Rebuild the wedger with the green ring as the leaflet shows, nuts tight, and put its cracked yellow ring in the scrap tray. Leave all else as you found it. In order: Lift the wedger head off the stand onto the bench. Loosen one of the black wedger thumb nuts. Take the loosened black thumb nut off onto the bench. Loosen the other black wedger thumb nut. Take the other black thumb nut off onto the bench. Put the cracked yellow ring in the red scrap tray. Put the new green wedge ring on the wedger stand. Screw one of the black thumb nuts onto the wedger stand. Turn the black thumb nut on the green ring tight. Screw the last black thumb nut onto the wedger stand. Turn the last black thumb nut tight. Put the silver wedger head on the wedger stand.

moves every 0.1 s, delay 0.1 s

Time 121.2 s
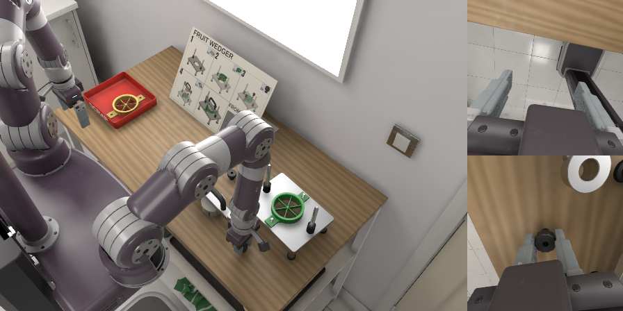C551 R506801405500600500567500574030e507673406 L378745489500600500569500428094e380623462

R501486500500493500500
R503471502500485500500
R508460505500477500500
R511458507500472500500
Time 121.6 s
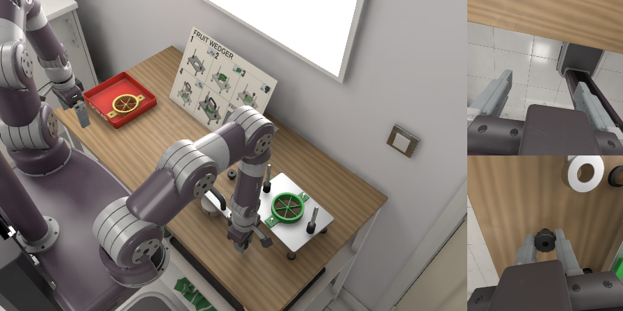C551 R507791406500600500552499586030e506664404 L378746489500600500569500428094e380623462

R513464508500475500500
R513474506499480500500
R512479506499483500500
R513479507500483501500
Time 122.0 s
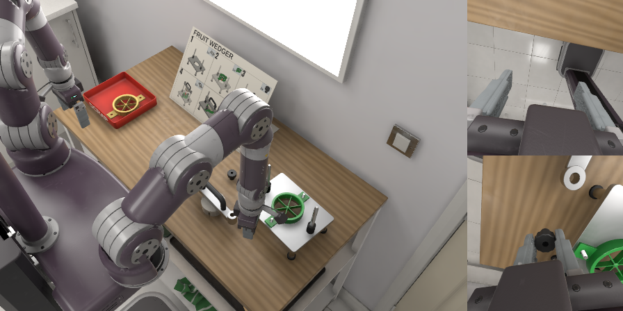C551 R512780409500600500525500597030e504652402 L378745489500600500570500428094e380623462

R521477513500479501500
R528477518500474500500
R530482519500474500500
R526489516500478500500
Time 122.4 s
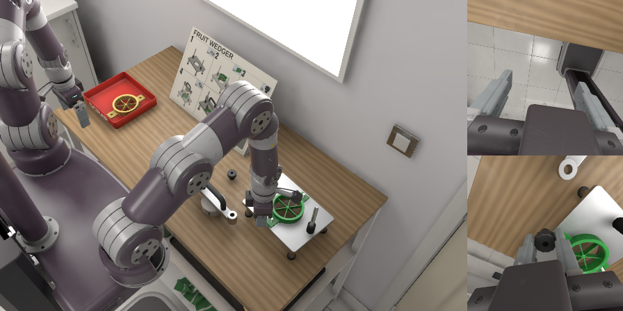C551 R522771416500600500492500600030e504648400 L378745489500600500569500428094e380623462

R515496509500487500500
hold
hold
R500499499501500499500
